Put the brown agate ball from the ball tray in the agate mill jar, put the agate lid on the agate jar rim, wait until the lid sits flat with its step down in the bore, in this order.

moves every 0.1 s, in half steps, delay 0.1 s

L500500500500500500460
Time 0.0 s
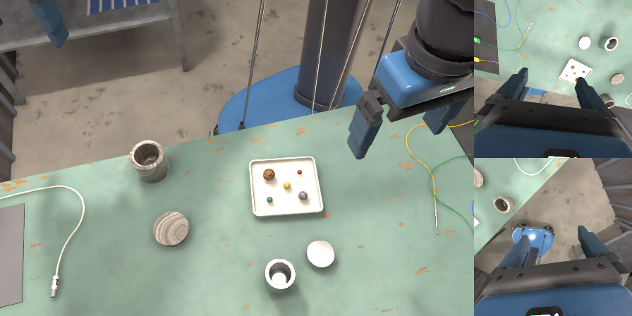C560 R423598359500600499404500527094e466559424 L544605317499600499405499469094e575571387

L489500505497504501460
L476502510496510499460
L461506514493518500500
L451508518490526500460
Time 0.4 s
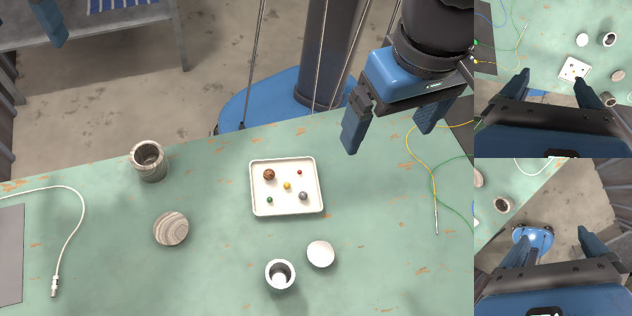C560 R424598359500600499404500527094e466559424 L540605319499600496404498474081e575572389

L449506521489528502460
L452506520489530502469
L455508515487530501500
L458510515487528501500
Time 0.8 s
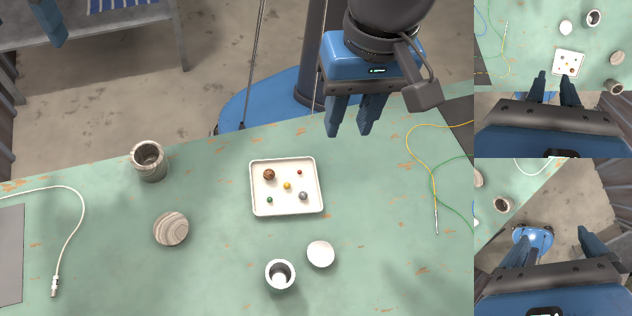C560 R423598359500600499404500527094e466559424 L529607323497599488400497496029e574572393

L460512516489530502500
L459516513489530502500
L462522513487528501500
L463528516487530501500
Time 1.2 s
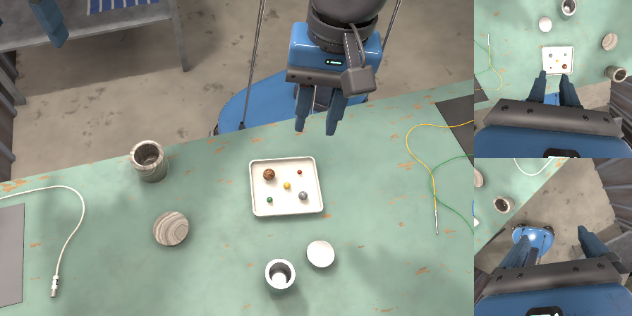C560 R423598359500600499404500527094e466559424 L520610326493598480402497519029e574573396

L464534514487530501500
L465538512489528502500
L470540511490524500500
L478534507493518500500
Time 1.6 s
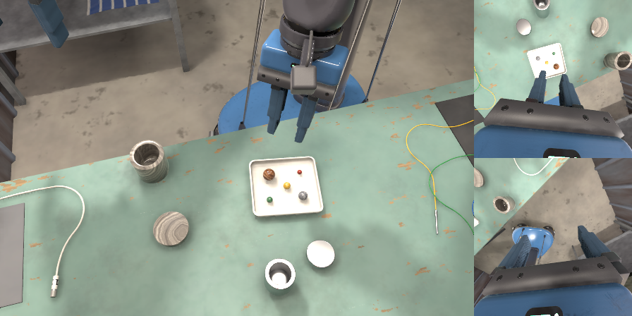C560 R423598359500600499404500527094e466559424 L512618329487596473408499540029e575574400

L488522504496512502500
hold
hold
hold
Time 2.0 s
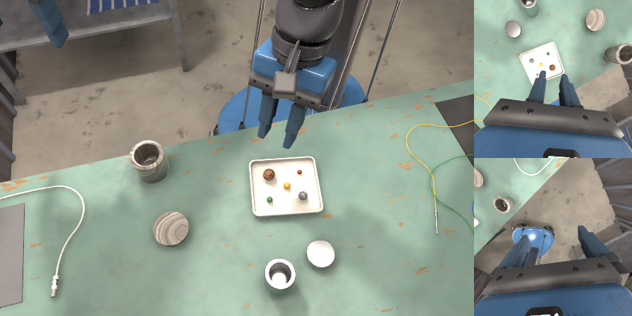C560 R423598359500600499404500527094e466559424 L509622330485595472412500547029e576574401

hold
L500502500
R500510500e500512500 L500512500e498512499
R500528500e500530500 L500528500e498528499
R502542501e500540500 L500540500e500540500
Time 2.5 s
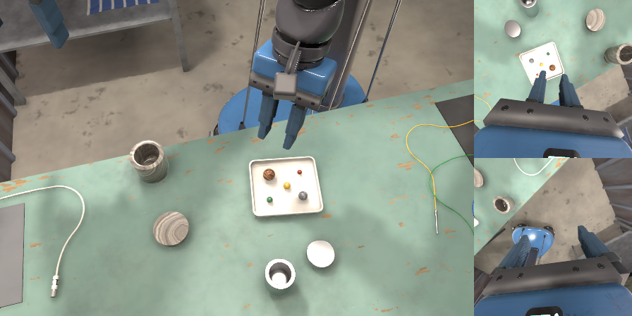C560 R423600359500600499404500527094e466562424 L510625330485595472411500547029e576577401

R500544500e502542501 L500544500e500542500
R500540500e500542500 L500542500e500540500
R500530500e498536499 L499530502e498538499
R500514500 L499512502
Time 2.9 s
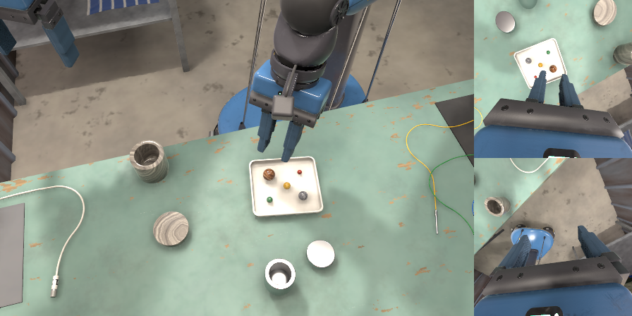C560 R423608359500600500404500527094e466569424 L509633329485595472411500547029e576584401

L502502501
hold
hold
L500500500
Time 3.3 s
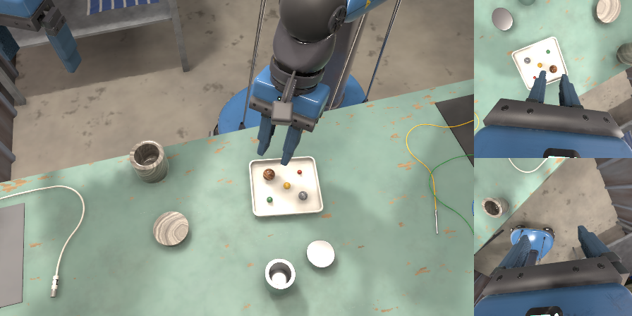C560 R423610359500600499404500527094e466571424 L509635330485595472411500547029e576586401

L498502499
L494512488
L487524477498500499500
L485532475
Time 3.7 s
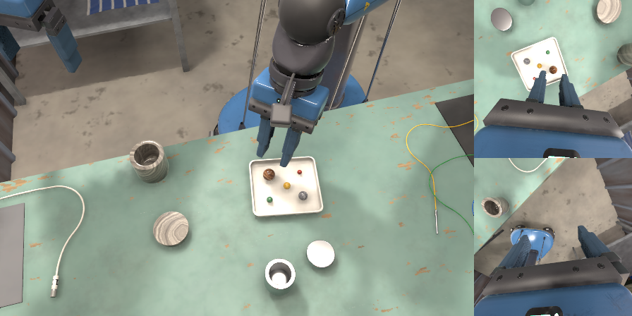C560 R423610359500600499404500527094e466571424 L509636329485595472411500547029e575586401

L491538482
L495532489
L499524497
L502512501500500500500
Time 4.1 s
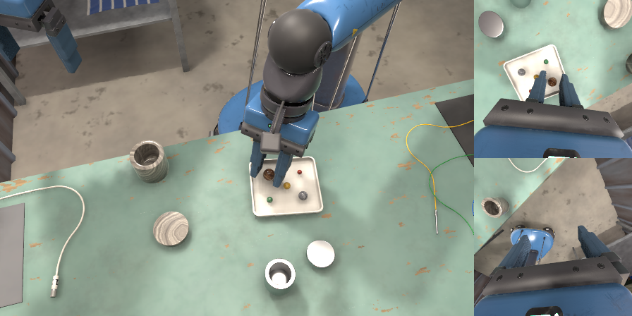C560 R423610359500600499404500527094e466571424 L507644324486595472411500546029e572585397

L502504501
L500500500500500500472
hold
hold
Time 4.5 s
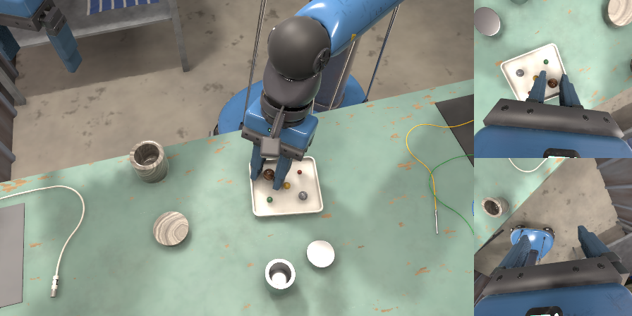C560 R423610359500600499404500527094e466571424 L507646324486595472411500546029e572585397

hold
hold
hold
hold
hold
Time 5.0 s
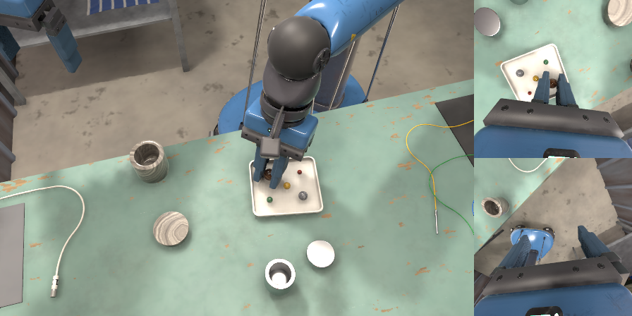C560 R423610359500600499404500527094e466571424 L507645324486595472411500546018e572585397

L500484500
L499466502
L493446503
L484432506500502500500
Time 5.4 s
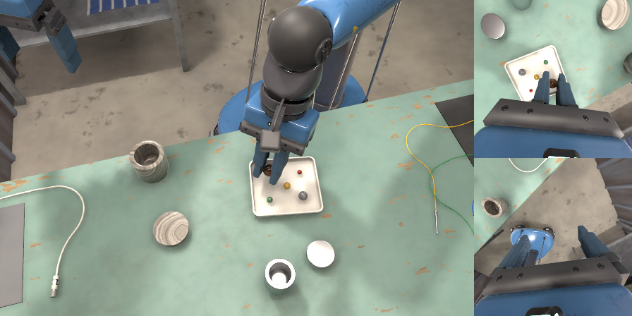C560 R423610359500600499404500527094e466571424 L506640325486595472411500546017e572585397

L459436511500506500500
L431450516500510500500
L414472519501510498500
L406490520500512500500
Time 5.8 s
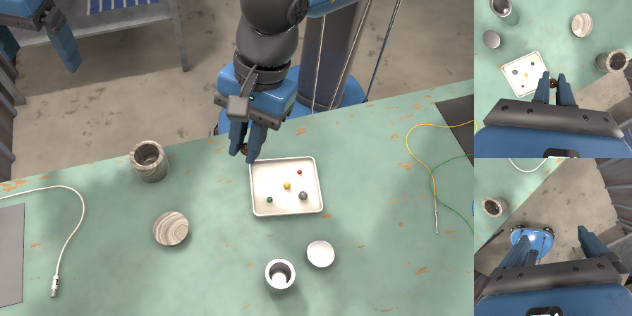C560 R424610359500600499404500527094e466571424 L495628327484595472414501551017e567584395

L404498524502512501500
L405500525502512501500
L409502523501510503500
L419504519499508502500
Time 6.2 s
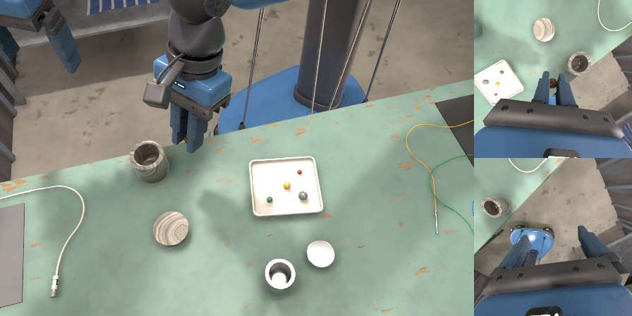C560 R423610359500600499404500527094e466571424 L474628332482595474419501558017e554579390

L438504516500506500500
L459504511502504501500
L479502505
hold
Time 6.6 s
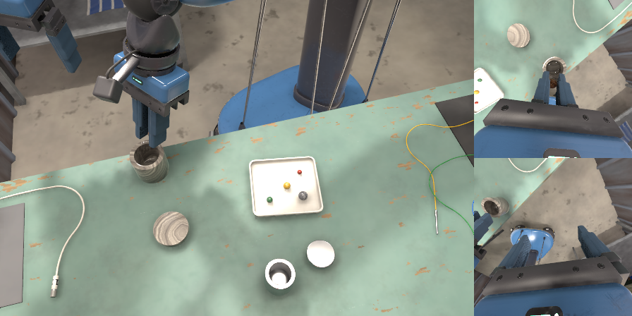C560 R423610359500600499404500527094e466571424 L461629335481595475421500561017e543574388

L503498499499500502500
hold
L500500500
hold
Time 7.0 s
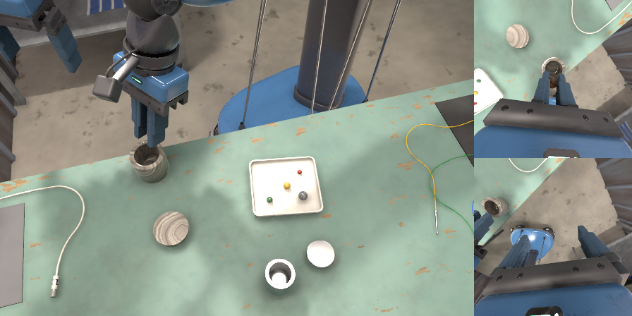C560 R424610359500600499404500527094e466571424 L461629335480595475421500561017e543574388

hold
L494504491
L487508484
L485514480
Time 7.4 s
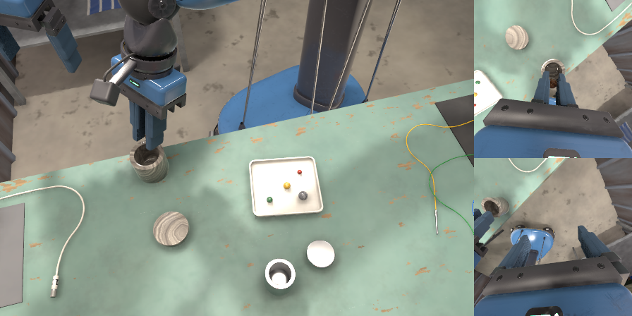C560 R423610359500600499404500527094e466571424 L460630334480595475421500561017e543573387

L486520481
L489520488500502500500
L495516497500502500514
L500508500500500500511
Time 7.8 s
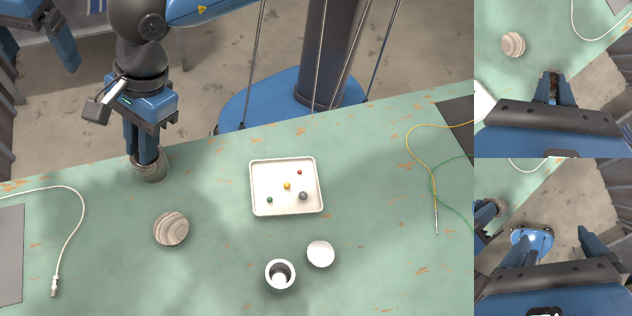C560 R423610359500600499404500527094e466571424 L458634330480595475422500562017e539570384

hold
hold
hold
hold
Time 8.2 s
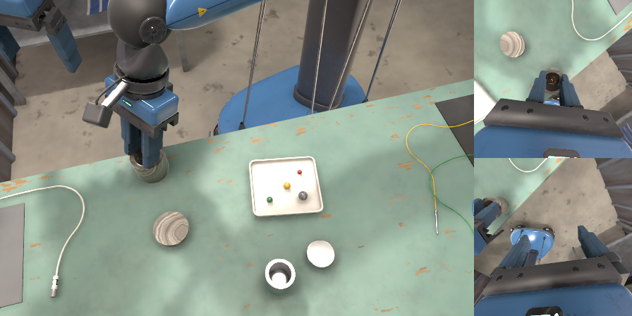C560 R424610359500600499404500527094e466571424 L458634330480595475421500562028e538570384

hold
hold
L503484492498498499540
L509468477497494501540
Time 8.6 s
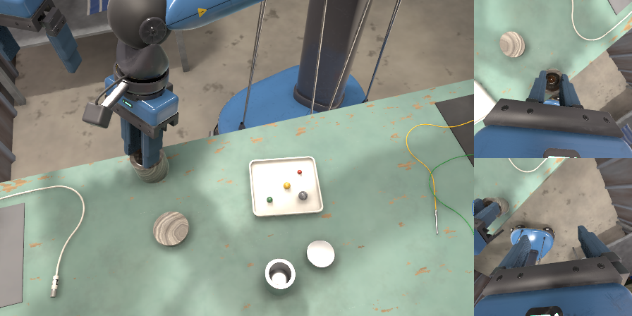C560 R423610359500600499404500527094e466571424 L458634330481595475421500562028e538570384

L520472446496488502540
L533486421495484504540
L536500408495482504533
L534510412495482504500
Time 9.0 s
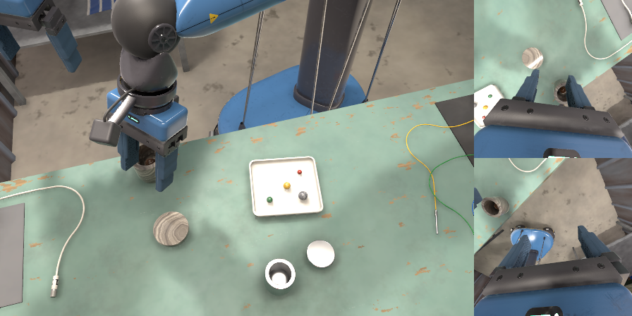C560 R423610359500600499404500527094e466571424 L463629317481594470416500554061e539569380

L526512433496488502500
L518512456497494501500
L509506480
L502502497500498500500
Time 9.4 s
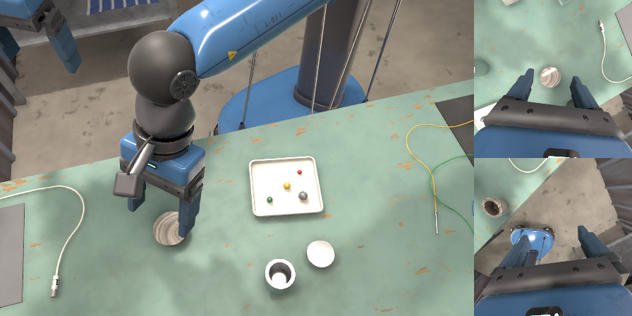C560 R423610359500600499404500527094e466571424 L468632303483593467412500547073e539565373

hold
hold
L500520500
L503542499499500502500
